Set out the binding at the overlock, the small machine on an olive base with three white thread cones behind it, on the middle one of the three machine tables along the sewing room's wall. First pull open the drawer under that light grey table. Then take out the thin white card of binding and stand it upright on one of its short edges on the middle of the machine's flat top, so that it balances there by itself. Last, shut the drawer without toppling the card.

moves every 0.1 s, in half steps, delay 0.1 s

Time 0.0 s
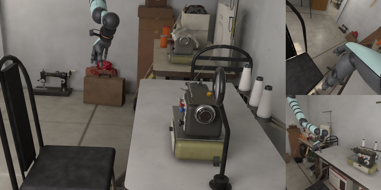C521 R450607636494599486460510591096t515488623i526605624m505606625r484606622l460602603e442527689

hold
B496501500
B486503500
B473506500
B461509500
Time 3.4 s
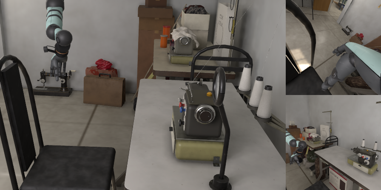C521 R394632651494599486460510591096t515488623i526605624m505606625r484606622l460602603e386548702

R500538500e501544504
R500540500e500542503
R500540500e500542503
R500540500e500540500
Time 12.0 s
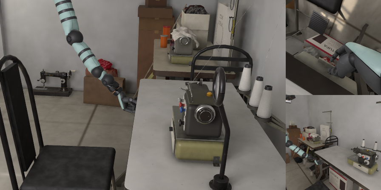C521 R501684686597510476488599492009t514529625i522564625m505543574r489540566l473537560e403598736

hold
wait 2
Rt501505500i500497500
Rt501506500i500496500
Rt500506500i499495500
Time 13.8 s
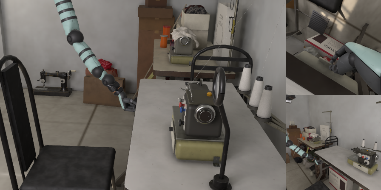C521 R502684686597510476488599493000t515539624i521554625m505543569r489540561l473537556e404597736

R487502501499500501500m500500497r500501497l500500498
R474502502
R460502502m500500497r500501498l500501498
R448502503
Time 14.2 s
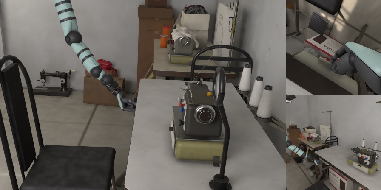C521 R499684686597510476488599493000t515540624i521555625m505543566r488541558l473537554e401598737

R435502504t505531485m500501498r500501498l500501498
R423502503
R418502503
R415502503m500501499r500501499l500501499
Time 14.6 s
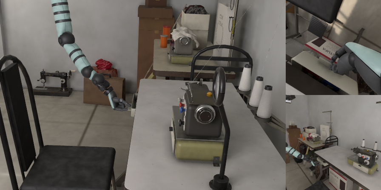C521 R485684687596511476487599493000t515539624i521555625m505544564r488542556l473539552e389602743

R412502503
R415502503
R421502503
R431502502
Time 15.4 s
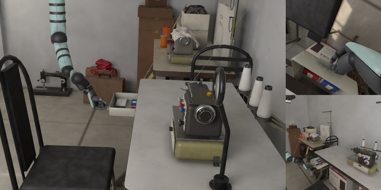C521 R456684688597510476488599493000t515539624i521554625m505545563r488543555l472539551e374604758

R490502501
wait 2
Rt502493499i501505500l500501500
Rt507480502i500506501
Rt509468503i501506500
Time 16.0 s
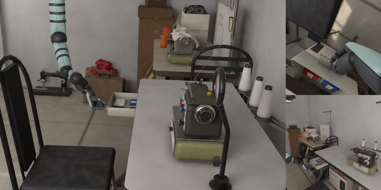C521 R455684688597510476488599493000t515539624i521555625m505545563r488543555l472540551e374604759

Rt509465501i501506500
Rt499473499i501506500
Rt493481497i501506499
Rt492489498i501508500
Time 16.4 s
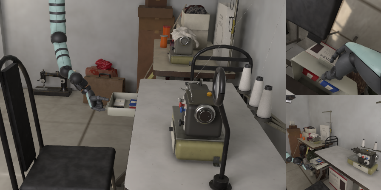C521 R455684688596511476487599492032t524506627i522561625m505545563r488543555l472540551e374604759

Rt495493498i501509500
Rt497496499i501509501
hold
hold
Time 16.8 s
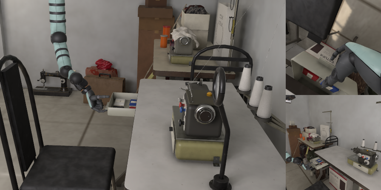C521 R455684688596511476487599492053t516491624i523572625m505545563r488543555l472540551e374604759

hold
R493498498494496503500t500501500
R484498498489490505500
R477494499478482509500
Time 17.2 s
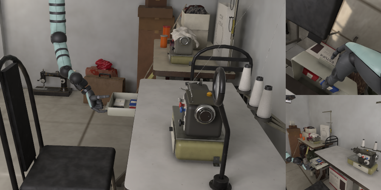C521 R454684688597511477487599490055t515490624i523575625m505545563r488543555l472540551e374604759

R475488499470472515500
R475482499461464520500
R480474499454458521500
R493464501451454524500
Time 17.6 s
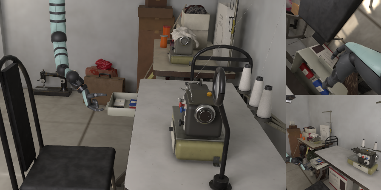C521 R449682689598519493480592466054t515491624i523575625m505545563r488543555l472540551e373604763

R501456501448452527500
R506454503447450525500
R507454507447450525500
R510456507448450527500
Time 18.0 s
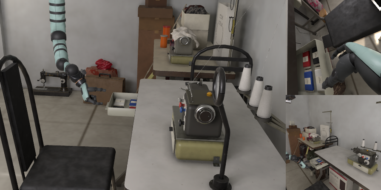C521 R448674690590540517484567428054t515491624i523575625m505545563r488543555l472540551e371603767

R512458507448450527500
R517462509448450527500
R524468514450450528500
R532474517450450528500
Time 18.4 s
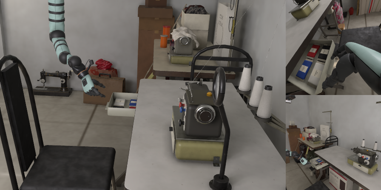C521 R450666692570566527506532405055t515490624i523575625m505545563r488543555l472540551e368603770

R539478518450450528500
R542482521451450530500
R542486521451448530500
R542486521449448531500
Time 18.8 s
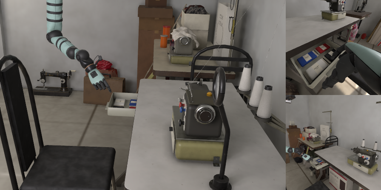C521 R456661696542589519539501408055t515490624i523575625m505545563r488543555l472540551e365603768

R542490524449450531500
R543496525451450530500
R545504521449450531500
R546516520449450531500
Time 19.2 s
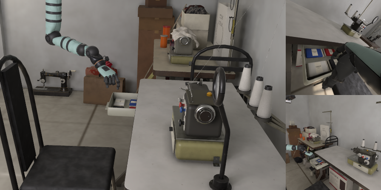C521 R465660700517598495573484434055t515490624i523575625m505545563r488543555l472540551e365603762

R547524521452450531500
R542528518457456530500
R536528513464464526500
R525522509475474518500
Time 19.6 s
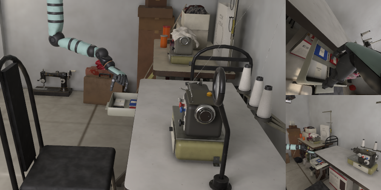C521 R474664703501593463595487470055t515490624i523575625m505545563r488543555l472540551e372604757

R515514508483482511500
R507508504491490505500
hold
hold
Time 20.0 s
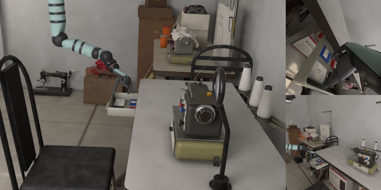C521 R478667704499587450599493486055t515490624i523575625m505545563r488543555l472540551e376604756

hold
R499504499
R500510497
R501518499
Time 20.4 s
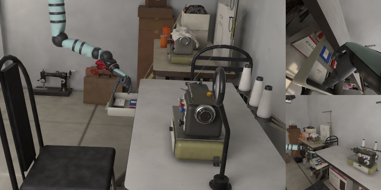C521 R478668704499587450599493486055t515490624i523575625m505545563r488543555l472540551e377604756

R500526500
R500532500
R500536500
R500534500
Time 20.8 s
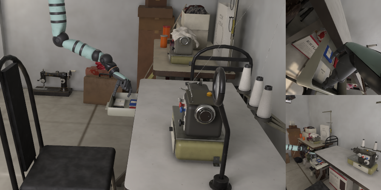C521 R478673703499587450599494486055t515490624i523575625m505545563r488543555l472540551e378604755

R500530500
R500524500
R500518500
R499512499
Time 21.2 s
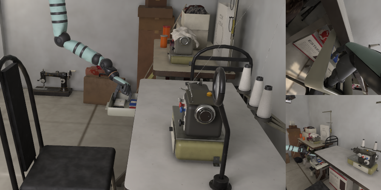C521 R479680703499587450599493486055t515490624i523575625m505545563r488543555l472540551e380604755

R500508500
hold
hold
Ri500503501
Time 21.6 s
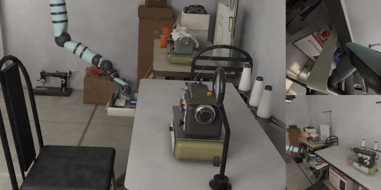C521 R479681703499587450599493486054t515490624i523574625m505545563r488543555l472540551e381604754

Ri500504501
Rt500505501i500500501m500498511r500497511l501497509
Rt500508501i500496500
Rt500508501i500495500
Rt500506500i499494500l500500502
Rt500505500
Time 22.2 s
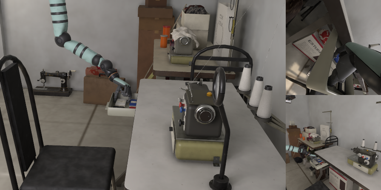C521 R479681703499587450599493486046t514496624i523572626m505543573r489540566l473537559e381604754

Ri500495499
Rt501513502i499487497m500500498r500501498l500500498
Rt501522501i498479493m500500497r500500497l500500497
Rt501525501i498477492m500500497
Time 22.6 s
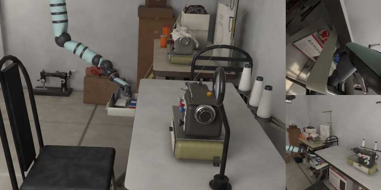C521 R479681703500587450599492486044t514498624i523571626m505543574r489540566l473537559e381604754

Rt502525500i498476492m500500497r500500497l500500497
Rm500500497r500500497
Rt504525500m500500497l500500498
Rm500500497r500500497l500500498
R496500501
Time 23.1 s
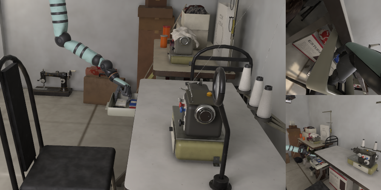C521 R479681703499587450599493486042t513500625i523570625m505543568r489540561l473537555e381604754

R497492500t504524500m500500497r500501497l500501498
R500476500
R504460499
R506446497t504525500m500501498r500501498l500501499
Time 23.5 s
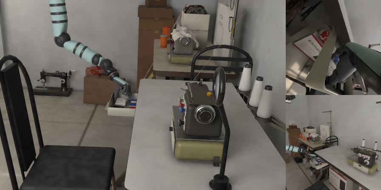C521 R479679703499587450599493486042t513500625i523570625m505543565r488541558l473538553e380604755

R510434493501502499500
R517434486504508496500
R528440477509512492500m500501499r500501499l500501499
R542450466513518485500
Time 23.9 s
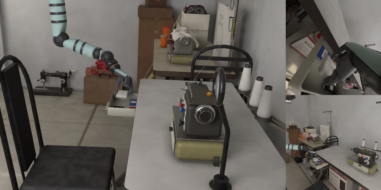C521 R481666702499587451598492484042t514500625i523570625m505544563r488542556l473539552e379604755

R555460457519524479500
R561466448522528477500
R566468441522530474500
R563466436524532472500
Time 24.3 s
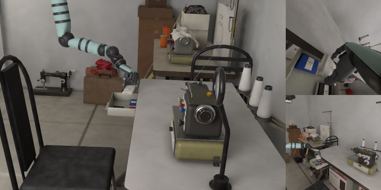C521 R492657693505593463592482465043t514500625i523570625m505545563r488543556l472540551e389603751

R560462433525532471500
R556458428525530471500
R552454424524530472500
R548450419524530472500
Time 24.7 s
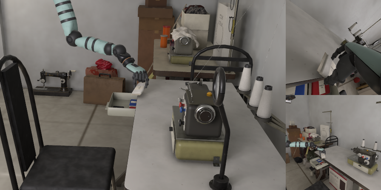C521 R506649679518596478575472441043t514500625i523570625m505545563r488543556l472540551e402599743

R544446418524530470500
R538444415524530470500
R534442413522528471500
R530438412522526471500
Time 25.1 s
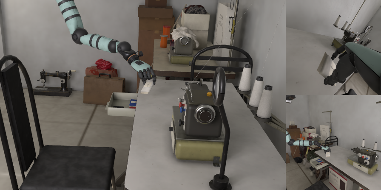C521 R516637661536593490553471420043t514500625i523570625m505545563r488543556l472540551e413593733

R523434410522528471500
R517432410522528471500
R514432413522526471500
R507432411521524472500
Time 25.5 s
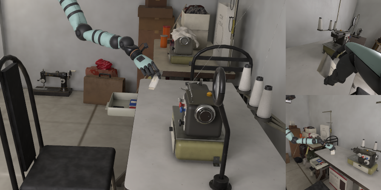C521 R522622641554584495528476407043t514500625i523570625m505545563r488543556l472540551e420585721

R503430412521524472500
R497428412521524472500
R493428413519522474500t505524500
R487428416519522474500
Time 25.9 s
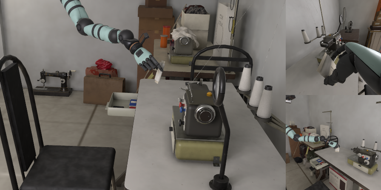C521 R523606622571571496507488401043t514500625i523570625m505545563r488543556l472540551e424575708

R484430419519522474500
R484436430516518476500
R485444443512516481500
R487462460509512486500t502525500
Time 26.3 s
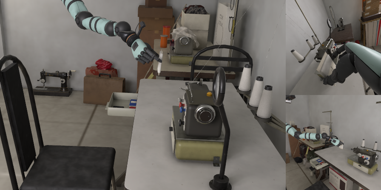C521 R521591604582556493490502401043t516499625i523570625m505545563r488543556l472540551e425564698

R492476474507506490500
R495488486
hold
R501500501500502500500
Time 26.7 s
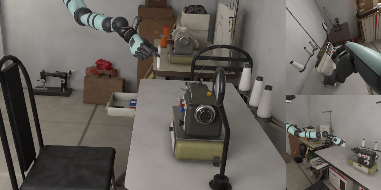C521 R519584597586550491485509402043t515499625i523570625m505545563r488543556l472540551e425560693

hold
hold
hold
hold
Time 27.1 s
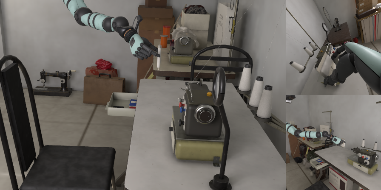C521 R519584598586550490484509402043t514499625i523570625m505545563r488543556l472540551e425560694

hold
R501502501
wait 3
B501499500
B504495500
R501498499 B510487500
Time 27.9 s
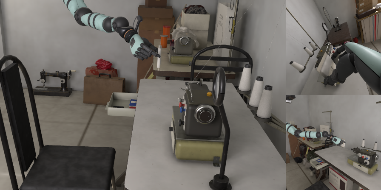C521 R519585598586550490484509402043t514499625i523570625m505545563r488543556l472540551e425560694

B517477500
B524468500
B529460500
B533454500
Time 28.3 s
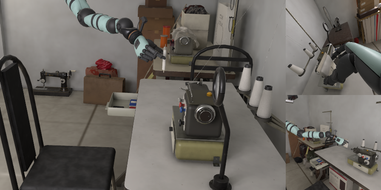C521 R526584588586550490484509402043t514499625i523570625m505545563r488543556l472540551e432560684

B536450500
B538449500
B538449500
B536450500
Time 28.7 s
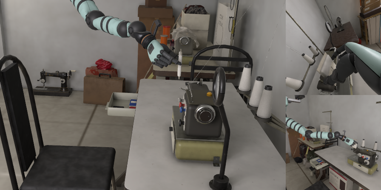C521 R540584566586550490484509402043t514499625i523570625m505545563r488543556l472540551e447560662

B533453500
B530459500
B525466500
B519474501
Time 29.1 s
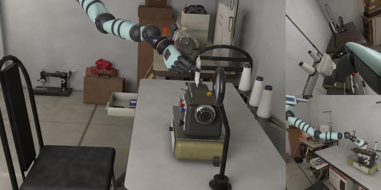C521 R555584545586550490484509402043t514499625i523570625m505545563r488543556l472540551e461560641

B513483501
B506492500
Rt502524500i498478493
hold
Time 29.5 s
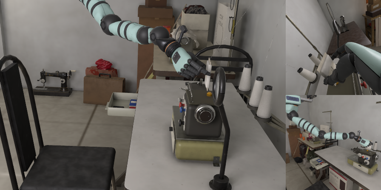C521 R561584536586550491484509402043t514499625i523570625m505545563r488543556l472540551e467560632

hold
hold
hold
R499504499
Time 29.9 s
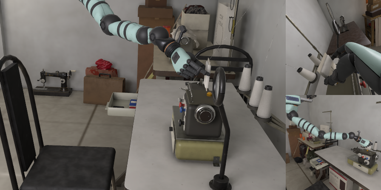C521 R560584537586550491484509402043t513500625i523570625m505545563r488543556l472540551e466560633

R496510498
R494518497497500500500
R494526497
R496528498497502500500t505524500
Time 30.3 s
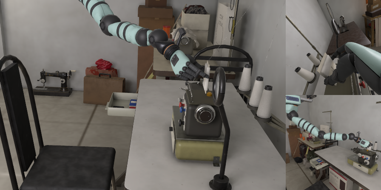C521 R560587536586550490484508402043t513500625i523570625m505545563r488543556l472540551e466560633

R499526499
R501524501500500500500
R501516499
R499512499
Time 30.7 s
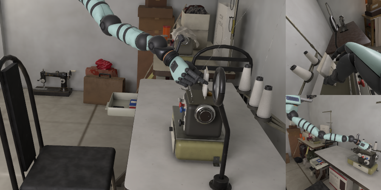C521 R559593536586550489484507402043t515500625i523570625m505545563r488543556l472540551e466560633

R500510500
R500508500
hold
R500502500
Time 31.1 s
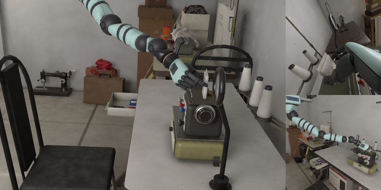C521 R559595536586550489484507402043t515500625i523570625m505545563r488543556l472540551e466560632

hold
Rt502524500
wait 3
Rt501512501i499489498
Rt501500500i500499500
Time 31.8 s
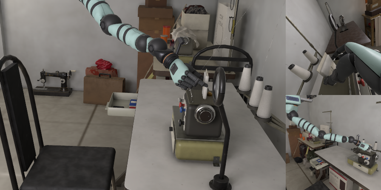C521 R559595536586550489484507402043t515499625i523570625m505545563r488543556l472540551e466560632

Rt500499500i500501500
hold
Rt500500501i500501499
Rt500500501i500501500
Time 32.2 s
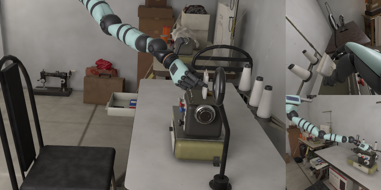C521 R559595536586550489484507402046t515497624i523572626m505545563r488543556l472540551e466560632

Rt500496500i500505500m500500501r500500501
Rt500492498i501512500m500499505r500498505l500499504
Rt501492498i502518500m500498507r500499505l501498505
Ri502521500m500498508r500499505l501498506
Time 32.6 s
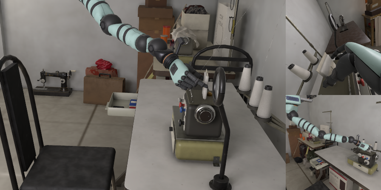C521 R559595536586550489484507402055t514492624i523580625m505544565r488541558l473539553e466560632

Ri501516501m500500506r500499505l500499504
Ri501510500m500500504r500499505l500500503
Ri501505499m500501503l500500502
Rr500500502
